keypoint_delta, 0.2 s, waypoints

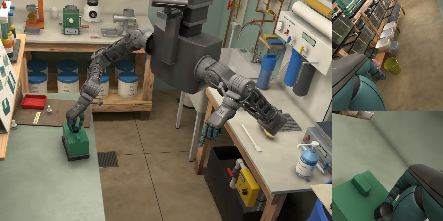R -322 1202 1607, 0 100 1, -74 1 -67, 14, tips 16 27 124, 15 68 125, 7 43 71, -10 40 63. L 266 839 1138, 0 100 0, 68 0 73, 72, tips 15 12 123, 16 -105 124, 6 -44 74, -10 -40 66. Base. Camera 1342, 6 54 84, 99 -12 0

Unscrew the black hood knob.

R499500501484500494520500502t500514496i502486496m500500498r500500498 L500500500t500500500i500500500m500500500r500500500 B500500500
